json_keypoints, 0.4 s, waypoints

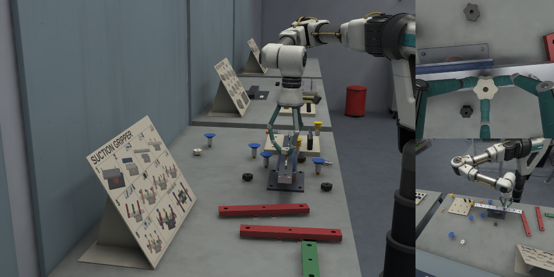R 286 -280 136, 3 2 -100, 86 50 4, 26, tips 0 -18 197, 16 11 198, -17 11 198. Base. Camera 907 1117 603, -24 -93 -27, -97 25 0
{"arm": {"points": [282.2, -282.0, 255.9, 266.3, -291.1, 135.2, 305.7, -268.3, 136.8], "thumb": [0.0, -17.7, 197.1], "index": [16.3, 10.9, 198.2], "middle": [-17.2, 10.7, 198.0]}, "base": [0.0, 0.0, 0.000]}

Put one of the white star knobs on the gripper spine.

{"arm": {"points": [282.0, -281.7, 247.7, 250.8, -299.8, 126.4, 320.4, -259.4, 129.2], "thumb": [0.0, 21.3, 180.1], "index": [-37.7, -23.1, 161.2], "middle": [38.9, -21.3, 160.9]}, "base": [0.0, -0.1, 0.000]}
